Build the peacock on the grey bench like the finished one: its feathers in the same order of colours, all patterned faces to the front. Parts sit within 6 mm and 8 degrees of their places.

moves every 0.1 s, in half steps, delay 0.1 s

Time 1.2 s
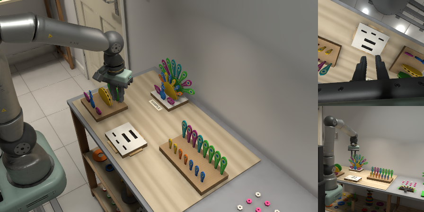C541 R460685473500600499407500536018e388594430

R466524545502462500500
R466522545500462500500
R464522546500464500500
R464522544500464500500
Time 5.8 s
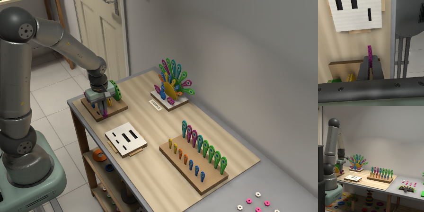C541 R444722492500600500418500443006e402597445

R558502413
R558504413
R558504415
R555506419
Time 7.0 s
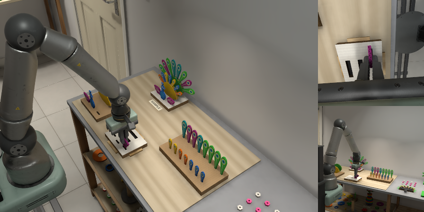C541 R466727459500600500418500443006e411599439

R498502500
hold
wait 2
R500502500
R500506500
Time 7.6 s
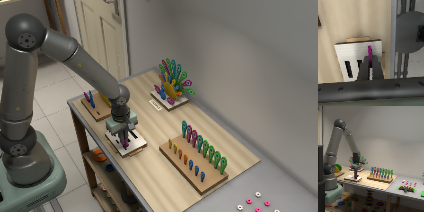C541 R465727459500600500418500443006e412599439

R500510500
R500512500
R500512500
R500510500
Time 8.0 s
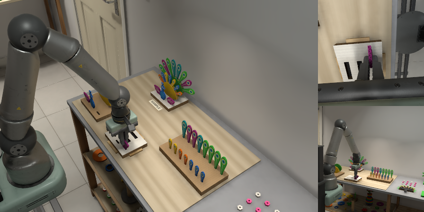C541 R465730459500600500418500443006e414600440

R500510500
R500512500
R500510500
hold
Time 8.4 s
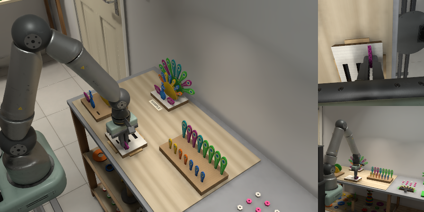C541 R465732459500600500418500443006e415600440

hold
R500500500500500500513
hold
hold
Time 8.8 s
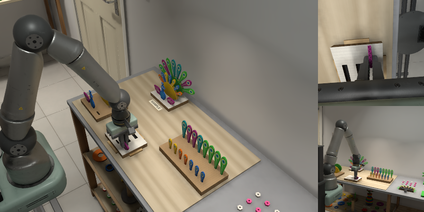C541 R465732459500600500418500443019e416600440

hold
hold
hold
hold
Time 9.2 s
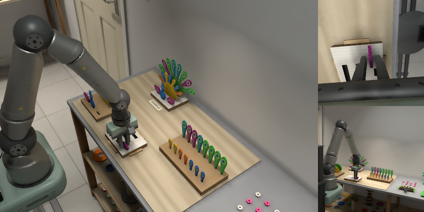C541 R465732459500600500418500443019e416600440

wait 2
R500484500
R500466502
R495456507
R490456516
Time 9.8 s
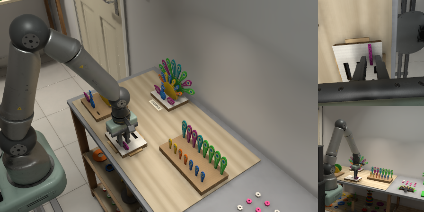C541 R465728460500600500418500443019e410598439

R475456536
R462460556
R452468572
R449474576
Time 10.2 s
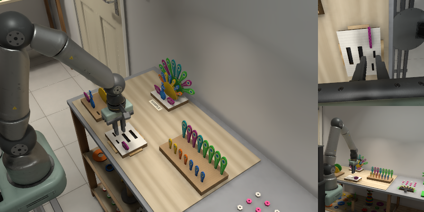C541 R459718469500600500418500443019e401596438

R445478581
R445482581
R446486583
R445488581
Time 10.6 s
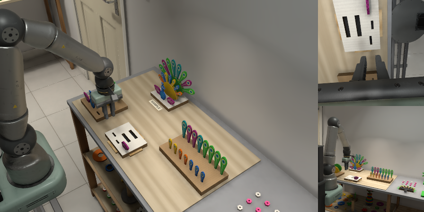C541 R447714487501600499418500443019e397596440

R445490581
R446490583
R444488583
R445488581
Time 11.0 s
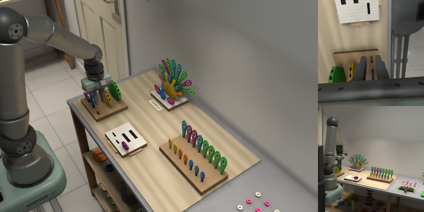C541 R435711505500600499418500443019e398597445

R445490581
R445490581
R448490574
R455492565
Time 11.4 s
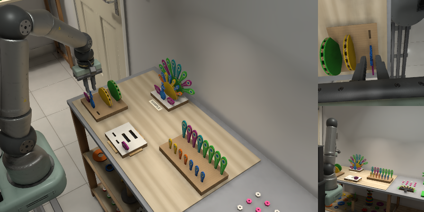C541 R422709523500600499418500443019e399599453

R467500549
R478506532
R490510516
R499514504
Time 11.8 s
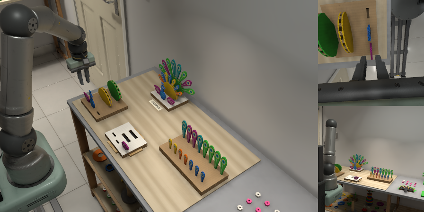C541 R416709532500600499418500443019e400601459

hold
hold
R500500500
hold
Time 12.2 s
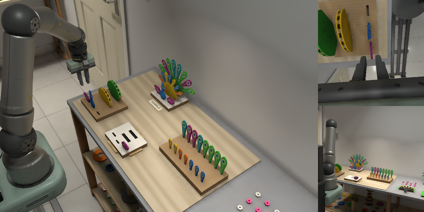C541 R416711532500600500418500443019e400601459

R500502500
R500516500
R500534500
R500552500
R500566500e512518537
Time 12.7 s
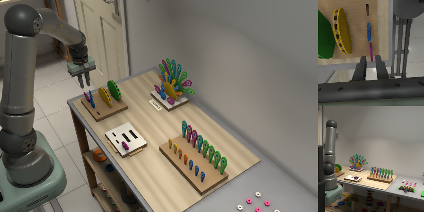C541 R416717532500600500418500443019e402603463

R500568500
R500560500
R500544498
R500530500
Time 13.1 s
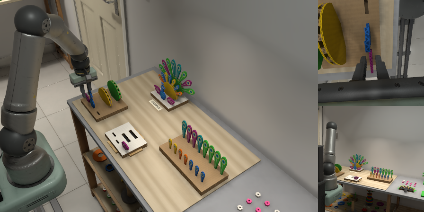C541 R416730532500600500418500443019e405607470

R500516500
hold
hold
R500498500500500500488
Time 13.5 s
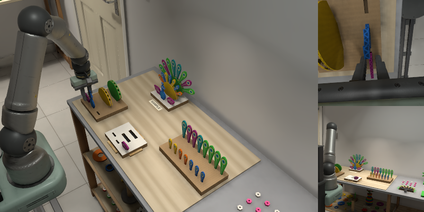C541 R416733532500600500418500443019e406607472

hold
hold
hold
R500500500500500500497
hold
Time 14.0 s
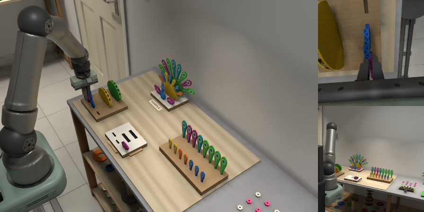C541 R416732532500600500418500443005e406607471

hold
R500488500500500500507
R500472502
R507458503
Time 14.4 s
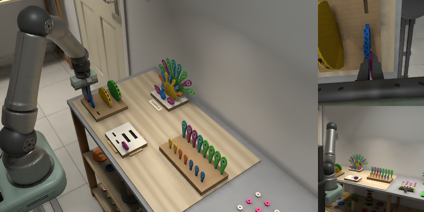C541 R416731532500600500418500443005e405606470

R517452504
R534448499
R549450491
R561458475
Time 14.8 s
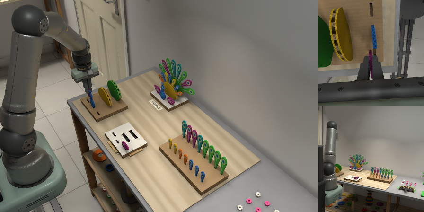C541 R421720532500600500418500443006e405603463

R566470456
R564482438
R558492427
R551498420
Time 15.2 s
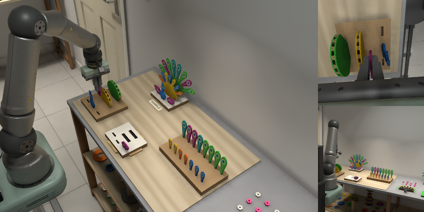C541 R435714521500600500418500443006e405600454

R546504416
R540508413
R537512412
R533514412
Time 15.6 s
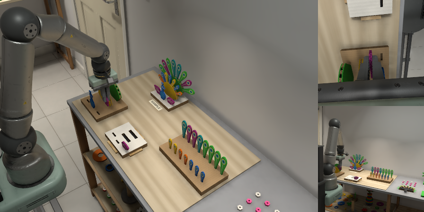C541 R445715503500600500418500443006e403598446

R529518413
R524524416
R521530424
R514532445
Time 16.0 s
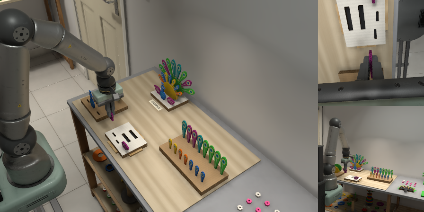C541 R451720484500600500418500443006e403597441

R507530467
R504526485
R501518496
R500512500
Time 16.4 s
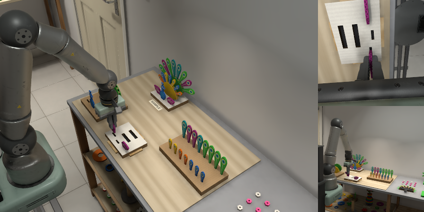C541 R453726477500600500418500443006e407598442

R498508500
hold
hold
hold
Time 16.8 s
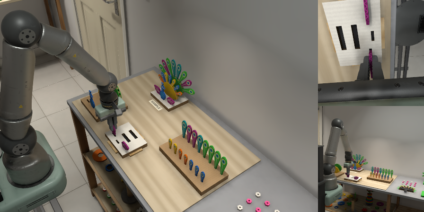C541 R453727478500600500418500443006e408598443

R502502500
R502504500
R500508500
R498510500
R500512500
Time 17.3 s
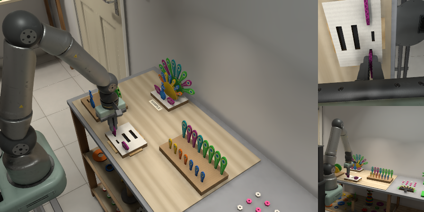C541 R453729478500600500418500443006e409599443

R500512500
R500510500
R500510500
R500512500
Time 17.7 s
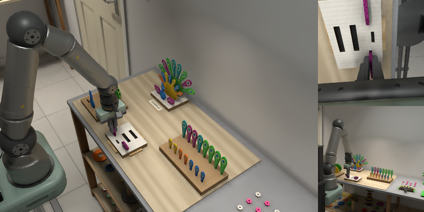C541 R453731478500600500418500443006e411599444

R500508500
hold
hold
R500500500500500500513
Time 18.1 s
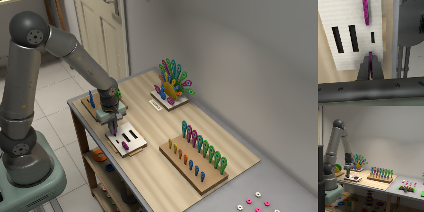C541 R453732477500600500418500443006e412600445

hold
hold
hold
hold
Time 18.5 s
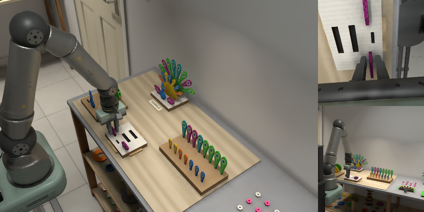C541 R453732477500600500418500443019e412600445

hold
hold
hold
hold
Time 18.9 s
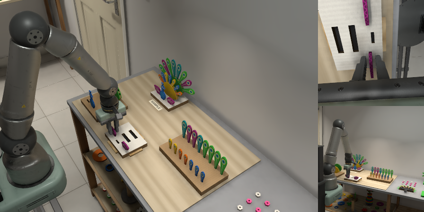C541 R453732477500600500418500443019e412600445

hold
R500484500
R500468502
R497454507
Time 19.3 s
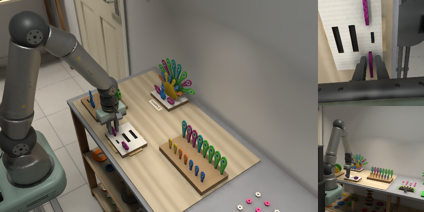C541 R453730478500600500418500443019e409599443

R490450516
R477448534
R464450554
R454458570
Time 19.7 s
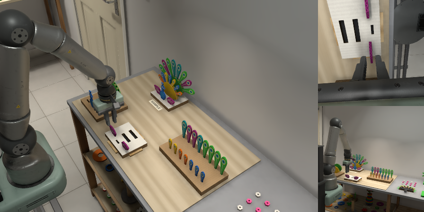C541 R449719483500600500418500443019e400596440

R450468574
R449478578
R447482579
R447484579
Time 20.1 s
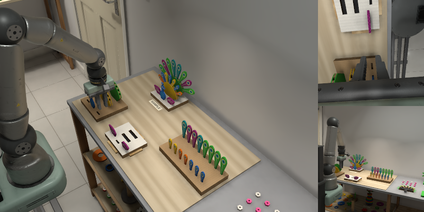C541 R438712500500600499418500443019e398596443

R449484578
R452486574
R459490563
R470496545
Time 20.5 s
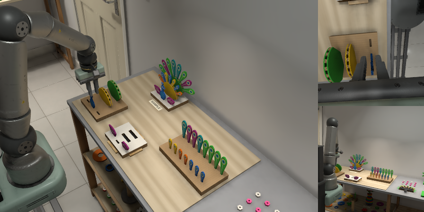C541 R427709516500600499418500443019e399598449

R480502529
R490510514
R499512504
R502508500
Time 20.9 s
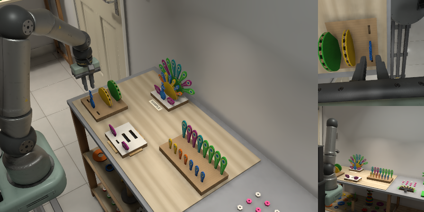C541 R423710522500600500418500443019e400599452

R500502500
hold
hold
R500514500
R500526500
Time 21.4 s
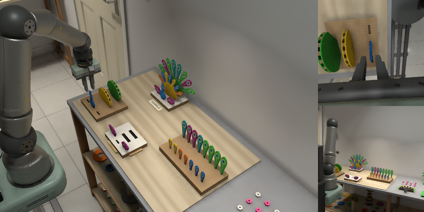C541 R423711522500600500418500443019e401599453

R502536500
R500538500
R500534500
R500524500
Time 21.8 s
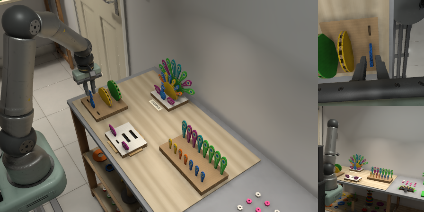C541 R423719522500600500418500443019e404601457

hold
R500504500
R500500500500500500488
R500500500
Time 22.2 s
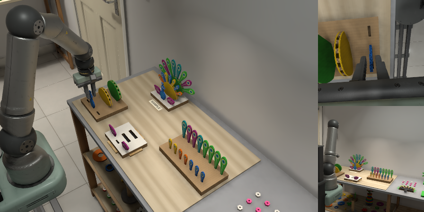C541 R424721522500600500418500443014e404601458

hold
hold
R500500500500500500497
hold
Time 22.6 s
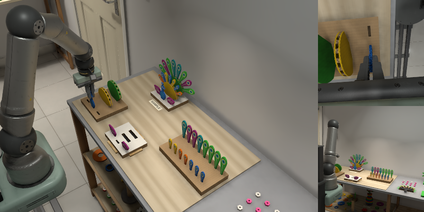C541 R423721522500600500418500443006e404601458

hold
R500486500500500500506
R500472498
R503466491
R509464480
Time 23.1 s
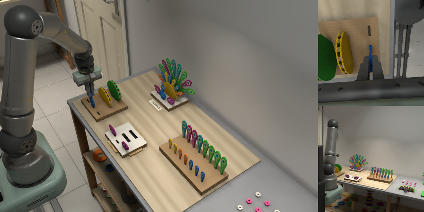C541 R423717521500600500418500443006e402600455

R518466459
R529468437
R537470424
R540474417
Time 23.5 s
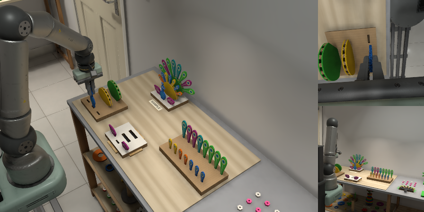C541 R429710511500600500418500443006e396596444

R544478417
R546482416
R548486418
R552490417
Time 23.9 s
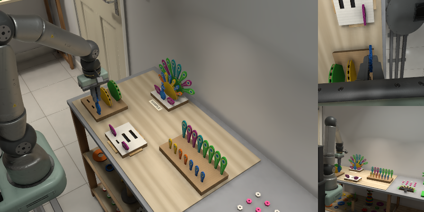C541 R438705492500600500418500443006e390594435

R555498419
R555506423
R554520431
R552532442
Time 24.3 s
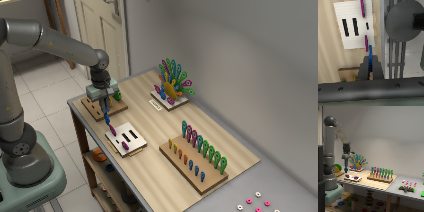C541 R450705475500600500418500443006e391594433

R537538460
R519538479
R509530493
R504520497
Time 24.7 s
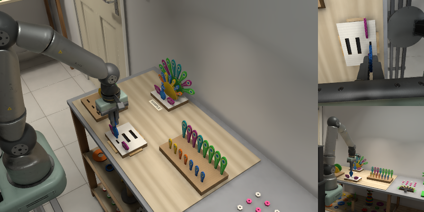C541 R457713467500600500418500443006e398595435

R500512500
R500508500
hold
hold
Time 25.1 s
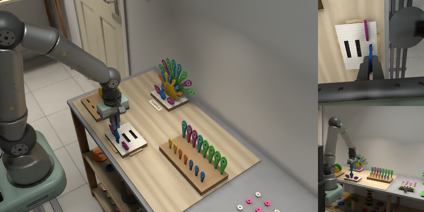C541 R457716467500600500418500443006e399596436

hold
R498502500
R498504500
R500508502
R500510502
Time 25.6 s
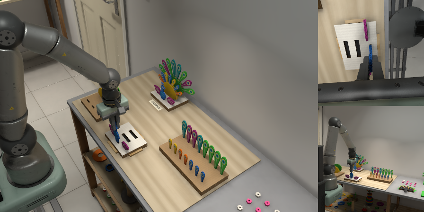C541 R457716467500600500418500443006e400596436

R500510500
R500510500
R500512500
R500512500
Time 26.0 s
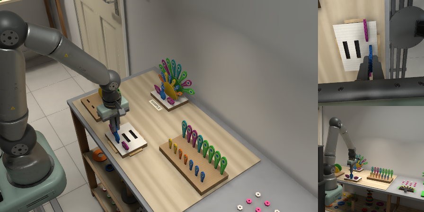C541 R457719468500600500418500443006e401596437

R500512500
hold
hold
hold
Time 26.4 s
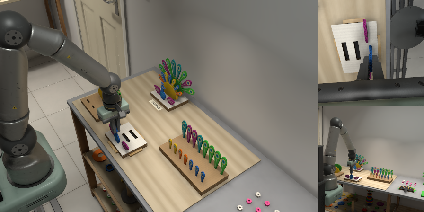C541 R457721468500600500418500443006e403596438

hold
hold
hold
R500500500500500500512
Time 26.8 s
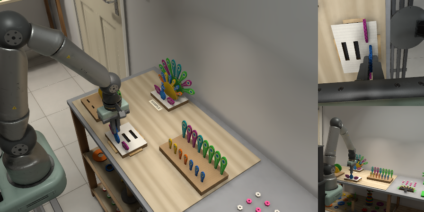C541 R457721467500600500418500443006e403596438

hold
hold
hold
hold
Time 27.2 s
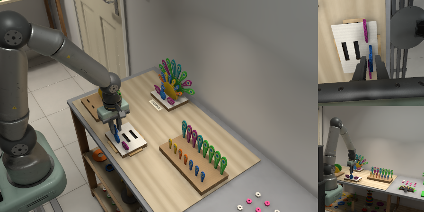C541 R457721468500600500418500443018e403596438

hold
hold
hold
R500482500
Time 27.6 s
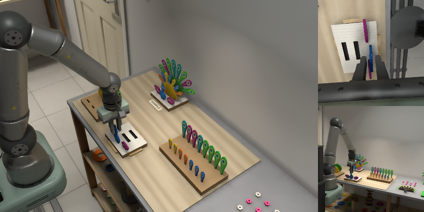C541 R457721468500600500418500443018e403596438

R500464500500500500506
R498452502
R498452510
R491456532
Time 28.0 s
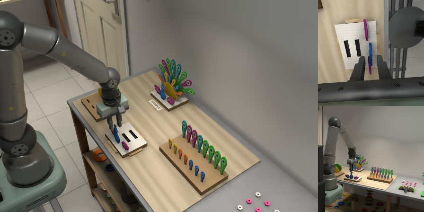C541 R457713468500600500418500443024e396595435

R484462555
R475474578
R471484591
R468492598
